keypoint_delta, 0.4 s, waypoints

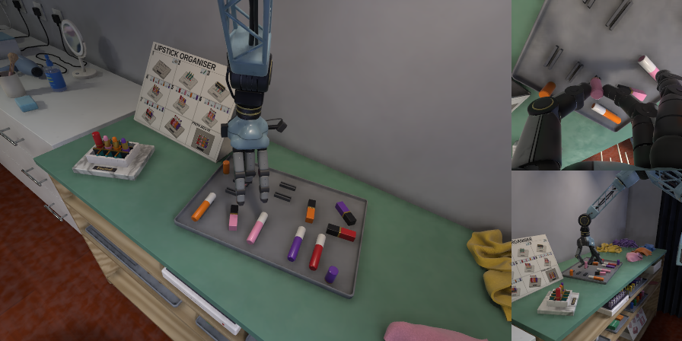R 6 494 567, 0 100 -5, 24 -5 -97, 14, tips 0 -20 175, 30 98 175, 0 18 177, -30 99 175. Camera 581, 5 65 76, 100 -8 0

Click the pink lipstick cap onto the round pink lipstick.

R402475528506499487498500514t500515494i500496501m500478490r500498501
